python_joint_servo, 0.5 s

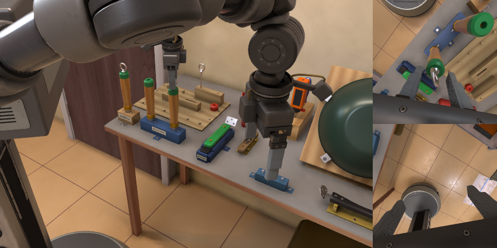R joints 126 35 -127 97 -72 27 147, 543 -325 369, 0 0 -100, 0 -100 0, 110. L joints 105 34 -115 123 -70 2 164, 442 237 230, 0 0 -100, 20 98 0, 43. Torso joints 764. Base. Camera 337 -793 771, 12 81 -57, 99 -14 0
right.servo_j([2.204, 0.614, -2.220, 1.696, -1.257, 0.470, 2.561])
right.gripper.move(0.110)
left.servo_j([1.841, 0.601, -2.008, 2.147, -1.219, 0.033, 2.869])
left.gripper.move(0.043)
torso.move(0.764)
base.move(0.000, 0.000, 0.000)

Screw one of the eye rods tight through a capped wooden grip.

left.servo_j([1.839, 0.602, -2.007, 2.149, -1.219, 0.031, 2.878])
left.gripper.move(0.003)
